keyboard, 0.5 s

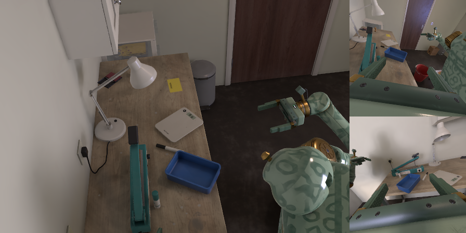R 289 946 911, -97 10 -21, -21 1 98, 110. L -44 913 434, 31 24 92, 95 -4 -31, 110. Camera 1173, -4 71 71, 100 6 0

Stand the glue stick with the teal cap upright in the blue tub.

R> a19 f4 s10 k6 q2 j1 x6
